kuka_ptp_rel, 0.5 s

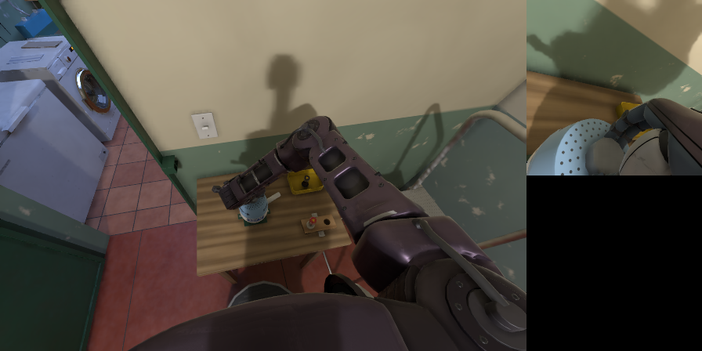R joints 77 9 -129 91 48 -81 149, 461 -53 160, 0 0 -100, 71 -71 0, 32, tips 14 17 105, 20 62 106, 5 61 106, -8 36 47, -18 35 43. Torso joints 927. Base. Head -13 56. Camera 122 -17 797, 55 -12 -82, -22 -98 0

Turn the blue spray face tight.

PTP_REL {A1 -0.03, A2 0.02, A3 0.05, A4 -0.01, A5 -0.03, A6 -0.03, A7 -0.04}
GRIP(50.1)
SET_thumb({thumb_x -0.7, thumb_y -22.2, thumb_z 2.3})
SET_index({index_x 1.2, index_y 16.0, index_z 1.2})
SET_middle({middle_x 0.1, middle_y 16.0, middle_z 2.2})
SET_ring({ring_x 0.1, ring_y -1.3, ring_z 3.7})
SET_little({little_x -0.2, little_y -1.0, little_z 0.9})
